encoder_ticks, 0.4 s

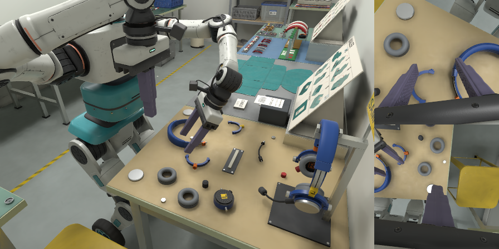R joints 123 51 -92 104 -64 107 -124, 400 -242 283, 0 1 -100, 0 -100 -1, 0. L joints 98 5 -110 73 -45 75 -81, 393 -66 70, -43 -25 -87, -66 74 11, 76. Torso joints 287. Base. Camera 746 -636 592, -43 71 -56, 86 52 -1
3445,2629,999,3228,1324,3265,638,0,3168,2107,799,2873,1534,2898,1124,76,287,0,0,2048

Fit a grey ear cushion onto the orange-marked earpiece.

3464,2636,984,3222,1329,3272,623,0,3276,2032,734,2994,1474,2627,1567,76,287,0,0,2048
